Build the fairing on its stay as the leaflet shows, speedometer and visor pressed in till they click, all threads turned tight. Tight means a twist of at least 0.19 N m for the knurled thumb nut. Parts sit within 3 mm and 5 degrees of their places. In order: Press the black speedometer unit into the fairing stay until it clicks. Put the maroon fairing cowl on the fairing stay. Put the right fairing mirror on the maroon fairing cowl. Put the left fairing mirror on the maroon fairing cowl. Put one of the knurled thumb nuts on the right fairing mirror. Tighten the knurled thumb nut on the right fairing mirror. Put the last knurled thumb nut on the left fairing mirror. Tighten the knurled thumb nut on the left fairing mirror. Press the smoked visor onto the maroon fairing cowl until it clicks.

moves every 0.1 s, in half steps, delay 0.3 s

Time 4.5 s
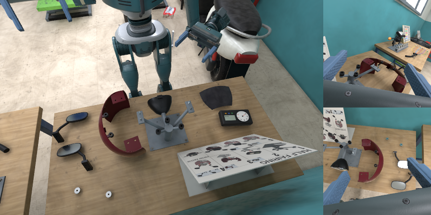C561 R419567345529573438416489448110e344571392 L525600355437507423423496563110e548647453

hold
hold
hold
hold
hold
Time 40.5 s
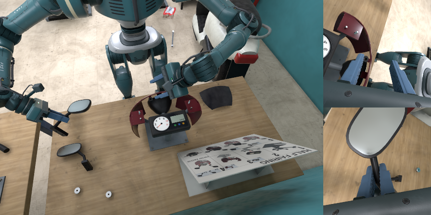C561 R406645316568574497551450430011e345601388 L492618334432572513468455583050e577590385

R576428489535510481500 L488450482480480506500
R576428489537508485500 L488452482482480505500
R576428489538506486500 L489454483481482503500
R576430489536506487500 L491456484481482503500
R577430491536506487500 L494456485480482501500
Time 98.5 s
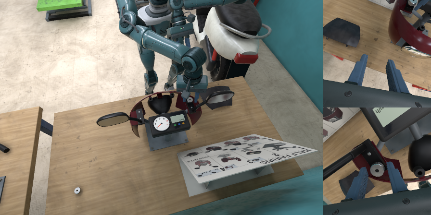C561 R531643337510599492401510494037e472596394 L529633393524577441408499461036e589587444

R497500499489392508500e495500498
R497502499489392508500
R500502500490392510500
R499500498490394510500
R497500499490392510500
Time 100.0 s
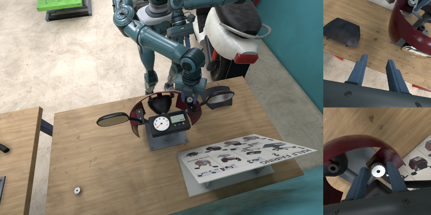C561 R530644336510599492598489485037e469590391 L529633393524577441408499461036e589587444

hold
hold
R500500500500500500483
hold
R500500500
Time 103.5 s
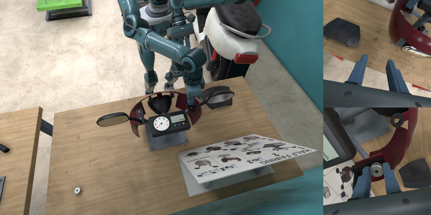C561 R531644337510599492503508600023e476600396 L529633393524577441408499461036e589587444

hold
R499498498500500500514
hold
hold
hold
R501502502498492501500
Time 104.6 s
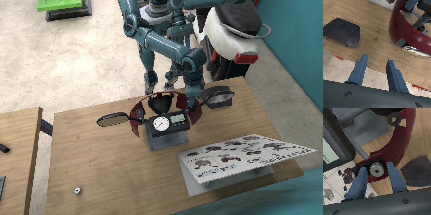C561 R531644336510599492484509598037e475599396 L529633393524577441408499461036e589587444

R499500503490392510500
R499500503490392510500
R498500501489392508500e492498498
R498502501489392508500
R496502502490392510500
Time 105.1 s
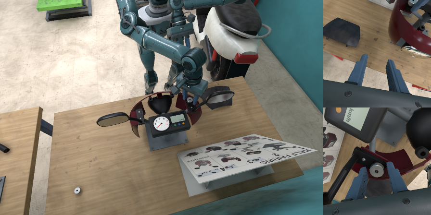C561 R531644337510599492410512541037e472597394 L529633393524577441408499461036e589587444

R498500501490392510500
R498500501490392510500
R497500499489392508500
R496500497489392508500
R497500499490392510500
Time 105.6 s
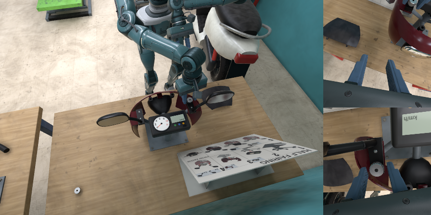C561 R531644337510599492415504448037e470595393 L529633393524577441408499461036e589587444

R500500500490392510500e502498499
R499500498490392510500
R499500498491392509500
R500498496489392508500
R501500497489392508500
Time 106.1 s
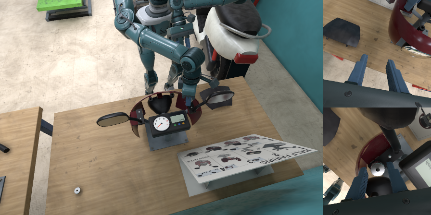C561 R530644337510599492496492400037e469594392 L529633393524577441408499461036e589587444

R500502500490392510500
R499500498490392510500
R501500497489392508500
R501500497490400507500
R502500499494436506500
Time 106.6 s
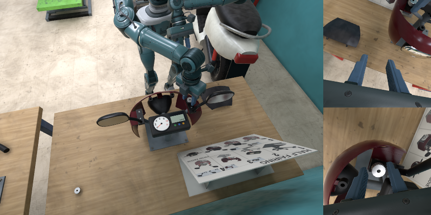C561 R530644336510599492580487442037e469591392 L529633393524577441408499461036e589587444

hold
R501500502500496500500
hold
R500500500500500500483
hold
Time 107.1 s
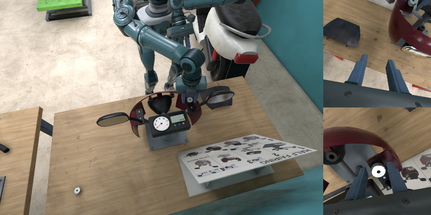C561 R530644336510599492599489496037e469590391 L529633393524577441408499461036e589587444

R500500500
hold
R496500500502508499500
R495500498505544497500
R495502498508584494500
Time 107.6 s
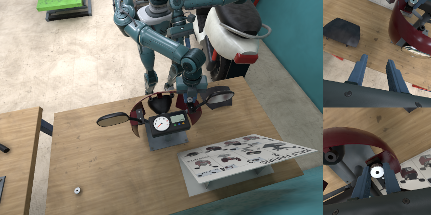C561 R531644336510599492599489497024e469590391 L529633393524577441408499461036e589587444

R495502498511604492500e502512504
R495502498511610492500
R493502499511610492500
R494502501510610490500
R494500501510610490500
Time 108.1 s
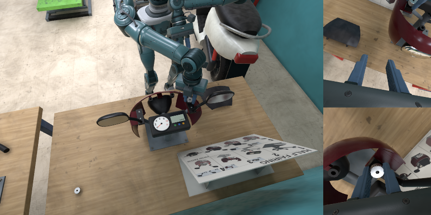C561 R531644336510599492581487442024e470591392 L529633393524577441408499461036e589587444

R494500501511610492500
R495500503511610492500
R495500503511610492500
R495500503511610492500e502514504
R496500505511610492500
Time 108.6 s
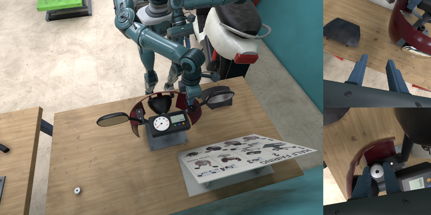C561 R531644336511599492496492400023e470593392 L529633393524577441408499461036e589587444

R497500504511610492500
R497500504513610491500
R499500503513610491500
R499500503513610491500
R498500501513610491500
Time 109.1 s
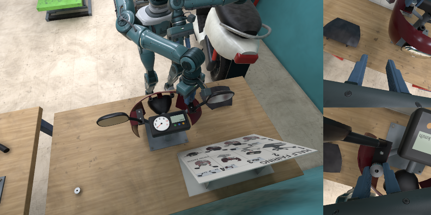C561 R531644337511599491415504447023e470596393 L529633393524577441408499461036e589587444

R498500501512610489500e509512504
R500498500510610490500
R500498500510610490500
R499498498512610489500
R499498498512610489500
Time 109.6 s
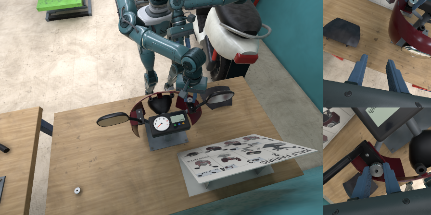C561 R531644337510599492410513541024e473598395 L529633393524577441408499461036e589587444

R499498498511610492500
R499498498510602493500
R497498499506566494500
hold
hold
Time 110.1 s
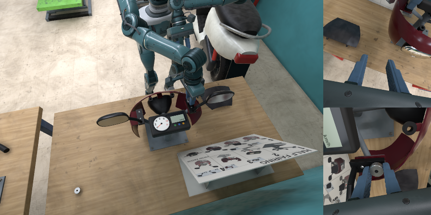C561 R531644337510599492485509598023e475599396 L529633393524577441408499461036e589587444

R498498501500500500500
hold
R498498501500498500514
hold
hold
hold
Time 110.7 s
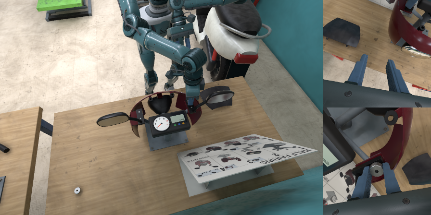C561 R531644336510599492505507600026e475599396 L529633393524577441408499461036e589587444

R502502499498494501500
R502502499496458505500e504500503
R501500502492416506500
R501500502489396508500
R498500501489392508500
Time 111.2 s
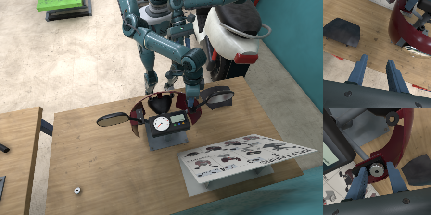C561 R531644336510599492493509599037e475599396 L529633393524577441408499461036e589587444

R499500503490392510500
R499500503490392510500
R499500503490392510500
R498500501489392508500
R497500499489392508500
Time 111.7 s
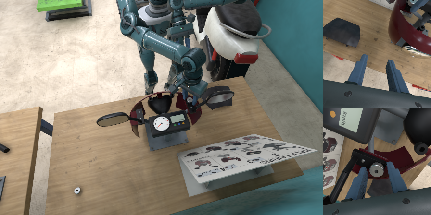C561 R531644337510599492414513550037e473597394 L529633393524577441408499461036e589587444

R496502500490392510500e495498498
R498500501490392510500
R498502501489392508500
R497500499489392508500
R497500499489392508500
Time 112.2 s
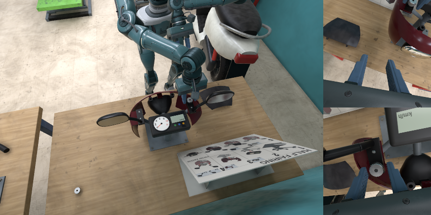C561 R531644337510599492410505456037e471596393 L529633393524577441408499461036e589587444

R499500498490392510500
R499500498490392510500
R499500498489392508500
R499500498489392508500
R499500498490392510500
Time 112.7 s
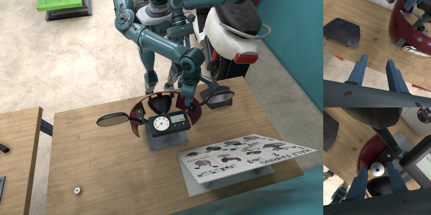C561 R530644337510599492486493401037e469593392 L529633393524577441408499461036e589587444

R499500498490392510500e502494499
R501500497489392508500
R501500497489392508500
R501500497490392510500
R502500499491400509500
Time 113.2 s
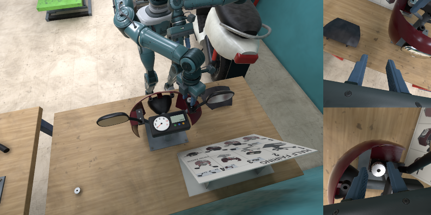C561 R530644336510599492574487434037e469591392 L529633393524577441408499461036e589587444

R503500501494436506500
hold
R500500500500496500500
hold
R500500500
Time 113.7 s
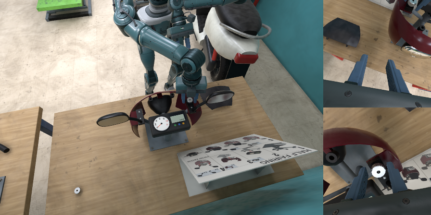C561 R530644336510599492599490496037e469590391 L529633393524577441408499461036e589587444

R500500500500500500483
hold
hold
hold
R495500498500508500500
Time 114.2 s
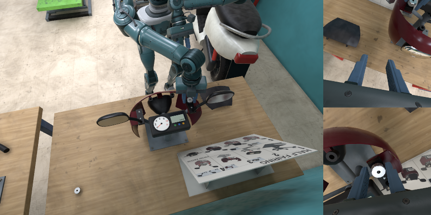C561 R531644336511599492599489497024e470590391 L529633393524577441408499461036e589587444

R495500498505544497500
R495502498508584494500
R495502498510606490500e498512501
R493502499510610490500
R493502499511610492500
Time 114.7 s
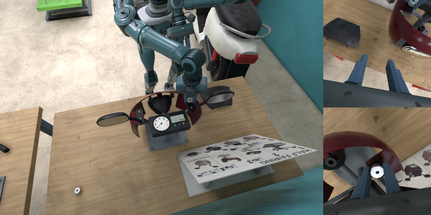C561 R531644336510599492594488468024e470590392 L529633393524577441408499461036e589587444

R493502499511610492500
R494502501511610492500
R494502501511610492500
R492502502511610492500e497516504
R495500503511610492500e500516504
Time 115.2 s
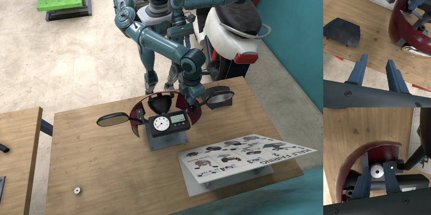C561 R531644336511599492525490404024e470592392 L529633393524577441408499461036e589587444

R495500503511610492500
R495500503511610492500
R496500502511610492500
R496500502512610493500
R496500502511610492500
